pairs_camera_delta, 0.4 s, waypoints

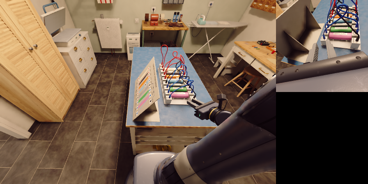R 301 54 597, -34 -34 88, 92 -30 24, 25. Base. Camera 692, 0 -68 -74

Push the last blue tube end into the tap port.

done
